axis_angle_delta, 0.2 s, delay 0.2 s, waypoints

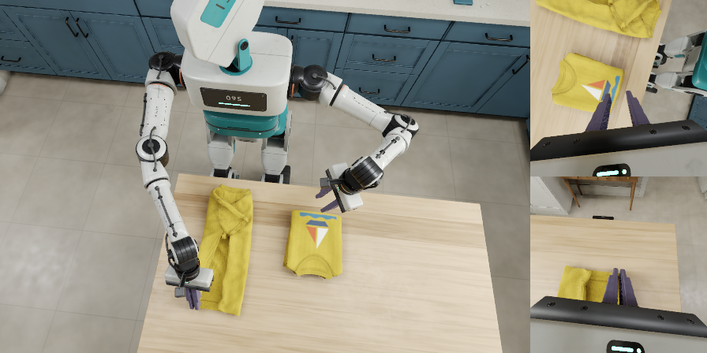R 744 -52 36, 47 4 -88, -5 -100 -7, 5. L 405 310 150, 1 -26 -97, -90 -42 11, 35. Base. Camera 771 170 1155, -40 -5 -92, -11 99 0

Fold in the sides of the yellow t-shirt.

right position: -0.1 1.5 -0.7; rotation: -0.44 -0.51 0.73 2.3; gripper: 0.6
left position: 0.0 0.0 0.0; rotation: -0.12 0.59 0.80 0.1
base: 0.0 0.0 0.0
